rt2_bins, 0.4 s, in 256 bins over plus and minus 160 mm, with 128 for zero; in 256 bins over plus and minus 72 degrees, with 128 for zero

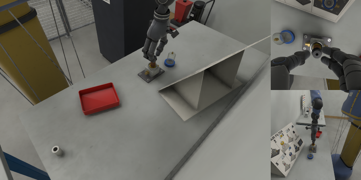R 662 199 123, -1 0 -100, -23 -97 0, 29, tips 0 -27 177, 15 25 178, -15 25 178. Camera 854 -369 590, -28 56 -78, 87 49 4

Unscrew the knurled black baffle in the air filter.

0 130 127 128 128 128 48 206 128 128 128 128 128 128 128 128 128
